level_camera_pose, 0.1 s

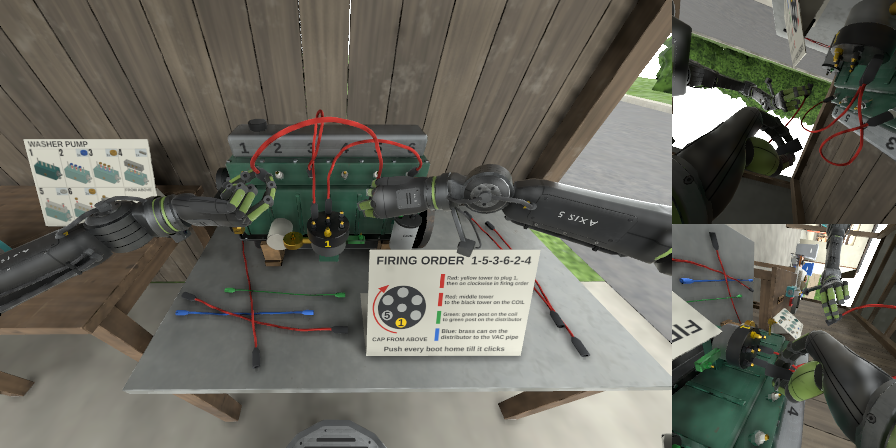R 85 304 416, -29 52 80, -94 -2 -33, 13, tips 16 32 124, 24 60 125, 10 60 126, -10 43 56, -22 42 51. L -137 209 365, 56 -40 73, -82 -38 42, 13, tips 15 -34 125, 24 -62 125, 6 -62 125, -10 -43 56, -22 -42 51. Base. Head 0 41. Camera 676, 0 66 75, 100 0 0
R521576354471552580406498467013t500500500i500500500m500500500r500500500l500500500 L466552341556460573418462542013t500500500i500500500m500500500r500500500l500500500 B500500500 E500500

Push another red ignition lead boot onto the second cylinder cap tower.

R521576354471552580406498466000t502528488i498488496m496483491 L466552341556460573418462542000t503472489i498513496m499514494r500501500 B498518507
